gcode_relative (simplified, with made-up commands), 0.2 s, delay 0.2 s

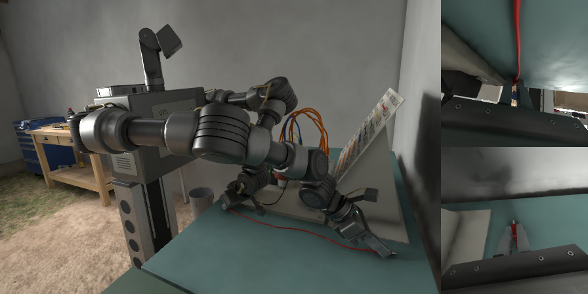R 733 0 816, 69 15 -71, 21 -98 0, 10. L 279 34 816, -65 28 -70, -40 -92 0, 10. Base. Camera 683 -595 1237, -53 81 -26, 85 52 -9

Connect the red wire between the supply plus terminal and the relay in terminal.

T1 G91 G1 X-14.8 Y-12.7 Z41.2 A-0.8 B6.6 C-4.1 S0.3
T2 G91 G1 X5.3 Y-0.9 Z37.8 A-1.8 B-4.1 C-0.7 S0.2
